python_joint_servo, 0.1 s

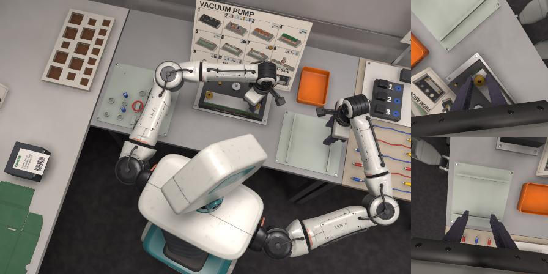R joints 103 49 -86 90 99 -104 120, 489 -277 982, 0 0 -100, 98 22 0, 56. L joints 104 8 -95 74 104 -91 139, 492 0 940, 0 0 -100, -96 30 0, 35. Torso joints 294. Base. Camera -69 -76 2267, 26 14 -96, 45 -89 -1
right.servo_j([1.792, 0.850, -1.499, 1.576, 1.725, -1.809, 2.097])
right.gripper.move(0.056)
left.servo_j([1.816, 0.142, -1.666, 1.300, 1.821, -1.581, 2.418])
left.gripper.move(0.035)
torso.move(0.294)
base.move(0.000, 0.000, 0.000)

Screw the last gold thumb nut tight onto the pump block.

right.servo_j([1.793, 0.850, -1.498, 1.575, 1.725, -1.810, 2.097])
left.servo_j([1.833, 0.141, -1.688, 1.299, 1.843, -1.567, 2.849])
